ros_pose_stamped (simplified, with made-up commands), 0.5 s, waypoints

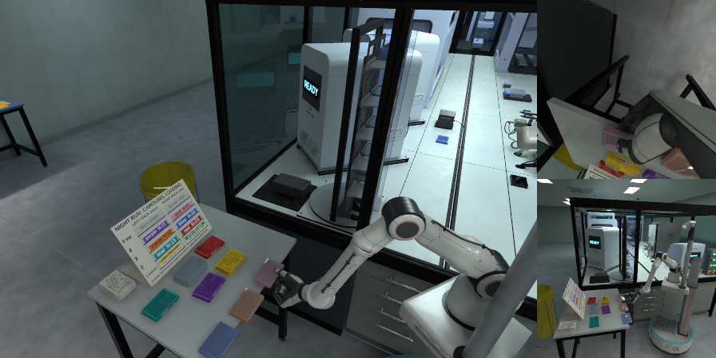R 565 479 21, 97 25 -1, 0 -1 -100, 10, tips 21 50 176, 34 81 178, 9 82 177, -14 58 82, -31 59 74. Base. Camera -278 897 1094, 77 -35 -53, -42 -91 -1
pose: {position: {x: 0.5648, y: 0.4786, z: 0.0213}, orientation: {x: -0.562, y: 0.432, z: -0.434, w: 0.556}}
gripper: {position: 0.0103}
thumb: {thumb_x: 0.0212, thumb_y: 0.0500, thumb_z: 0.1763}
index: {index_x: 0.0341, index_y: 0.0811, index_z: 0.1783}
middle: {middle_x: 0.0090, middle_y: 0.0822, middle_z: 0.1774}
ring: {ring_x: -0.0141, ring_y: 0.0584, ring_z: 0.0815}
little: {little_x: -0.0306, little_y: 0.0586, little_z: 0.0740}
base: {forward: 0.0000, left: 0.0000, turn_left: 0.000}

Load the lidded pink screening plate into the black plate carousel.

pose: {position: {x: 0.5202, y: 0.3817, z: 0.1021}, orientation: {x: -0.509, y: 0.492, z: -0.495, w: 0.504}}
gripper: {position: 0.0000}
thumb: {thumb_x: 0.0245, thumb_y: 0.0770, thumb_z: 0.1664}
index: {index_x: 0.0310, index_y: 0.0672, index_z: 0.1732}
middle: {middle_x: 0.0080, middle_y: 0.0707, middle_z: 0.1723}
ring: {ring_x: -0.0143, ring_y: 0.0605, ring_z: 0.0800}
little: {little_x: -0.0307, little_y: 0.0598, little_z: 0.0725}
